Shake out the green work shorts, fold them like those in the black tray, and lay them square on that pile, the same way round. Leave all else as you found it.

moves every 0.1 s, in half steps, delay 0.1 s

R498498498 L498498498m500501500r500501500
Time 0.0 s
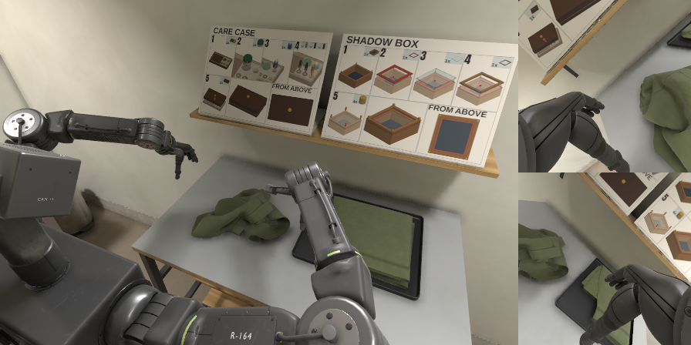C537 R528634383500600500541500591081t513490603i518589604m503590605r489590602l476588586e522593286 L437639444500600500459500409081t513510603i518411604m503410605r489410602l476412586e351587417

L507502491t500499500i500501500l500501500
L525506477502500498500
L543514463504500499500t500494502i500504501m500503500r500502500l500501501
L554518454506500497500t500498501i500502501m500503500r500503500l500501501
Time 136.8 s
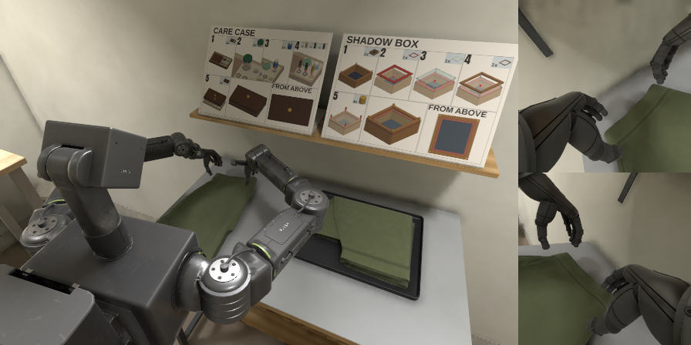C537 R485678479477597503505498600052t512507604i518571605m503572605r489572602l476574592e526635387 L451678496525596491452504412052t512493605i518429605m503428605r489428602l477426592e369626434

R520508545498518502500 L519504506495486507500
R514504530498512502500 L516502504
R508502515
hold
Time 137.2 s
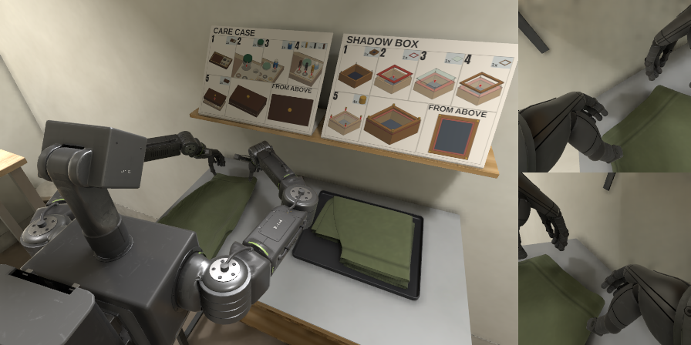C537 R488679486476597503514500599052t512507604i518571605m503572605r489572602l476574592e521636390 L454679497522597490459500409052t512493605i518429605m503428605r489428602l477426592e375626435

L501498496
R498498498
hold
hold
hold
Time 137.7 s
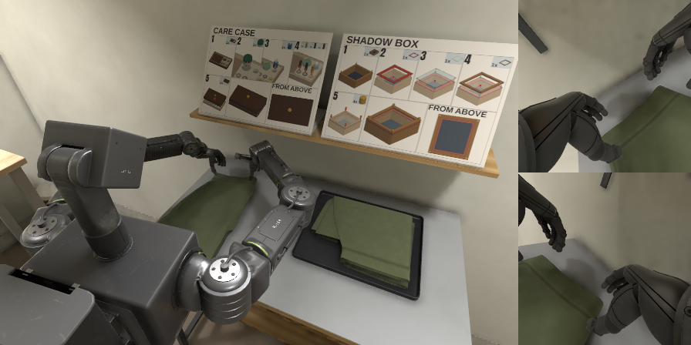C537 R488679487476597503514500599052t512507604i518571605m503572605r489572602l476574592e521636390 L454679497522597490459500409052t512493605i518429605m503428605r489428602l477426592e375626435

R498498498 L498500498
hold
hold
R498498498 L498500498
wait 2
R496504501m500499500 L498506502l500501500
R493512507498502500500t500501500m500499500r500499500l500499500 L495512505498500502500i500501500r500501500e516502502
R491522511496502499500i500499500 L493522509496500501500t500499500m500501500l500501500e516512500
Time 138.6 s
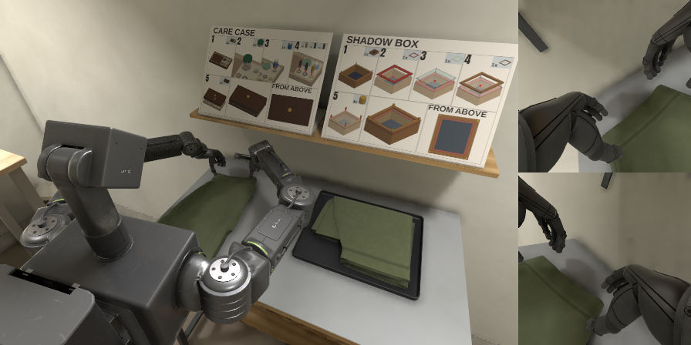C537 R488680488476597503514501599052t512507604i518571605m503571605r489572602l477573592e520636391 L454680497522597490459500409052t512493605i518429605m503428605r489428602l477427592e375626435

R490528513t500502500i500498500m500498500r500498500l500498500 L492526513496500501500t500498500i500502500m500502500r500502500l500501500e522512501
R493532511494500501500t501507500i499497500 L493532511496498501500t501493500i500504500l500501500e520526501
R493534509t500501500i500499500 L495534509496498503500t500499500i500501500e524524499
R495536505496500501500 L496536503
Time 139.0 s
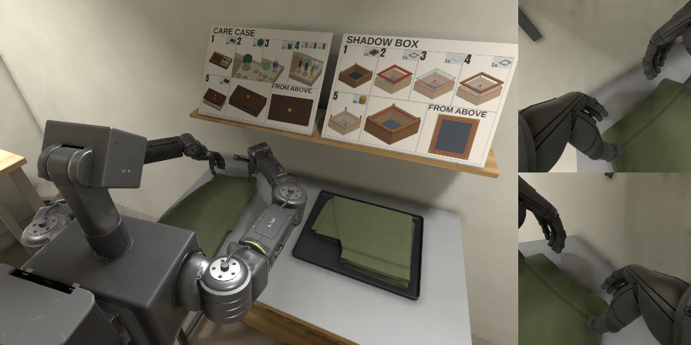C537 R486685490475597500515504599046t513511604i518569605m503570605r489570602l477571592e514638394 L453686500521597487459497409046t513489605i518432605m503430605r489430602l477428592e378629435

R496534501 L498534500498500502500
R500530498 L498530498t500501500
R501526496 L500526498
R501516496 L500516498500500500500
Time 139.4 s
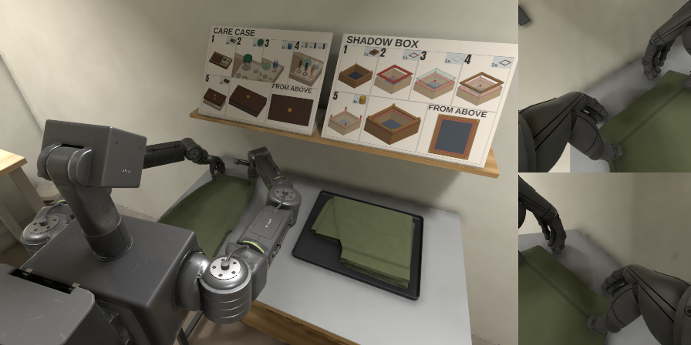C537 R486691491475597499515505599048t512509604i518569605m503570605r489570602l477571592e512640394 L452691500520597486459495409048t513491605i518431605m503431605r489430602l477428592e379632435

hold
hold
hold
Rt500501500i500499500r500495500l500496500 Lt500499500i500501500r500504501l500505500
Rt501511499i499494500m500497500r500494500l500495500 Lt501489499i500506500m500503500r500506501l500507500
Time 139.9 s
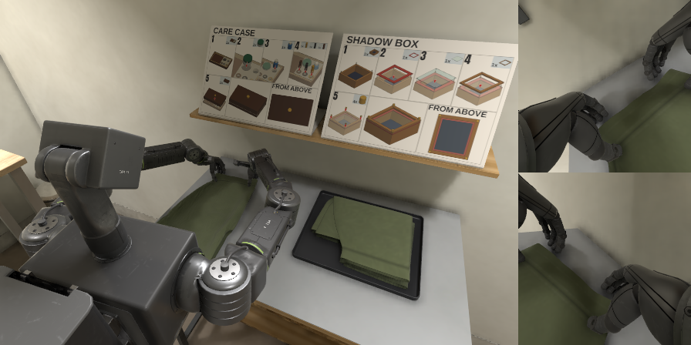C537 R486691490475597500515504599048t513509604i518569605m503570605r490570602l477570592e511641395 L452691500520597487459496409048t513491605i518431605m504431605r490431602l477429592e380633435

Rt502525495i499487498m500493499 Lt502474495i499513498m500506499l500505500
Rt503537488i499480496m500489498r500495500l500497500 Lt503462488i499520496m500511498r500506500l500503500
Rt502528491m500489498r500493500l500495500 Lt502472491m500510498r500509500l500505500
Rt500510497i500492498m500492499r500490501l500492500 Lt498518504i501492502m500499501r500504500l500499500
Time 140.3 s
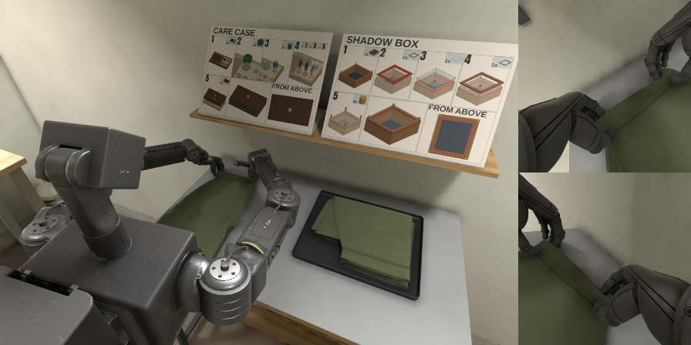C537 R486691491476597500514504599004t515540597i517552603m504560604r490565602l477565592e511641395 L453691501520597487459496409006t515461598i517447603m504440603r490433602l477436592e380632435

Rt499495504i500498501r500489501l500491500 Lt497531507i501486503r499503500
Rt499492504i500499501m500497501r499491500l500493500 Lt497533505i501485502m500494502
Rt499492504i500500501r499493500l500495500 Lt498524501i500496501m500498501r499502501
Rt499494503r499494500l500496500 Lt498518500i500501500
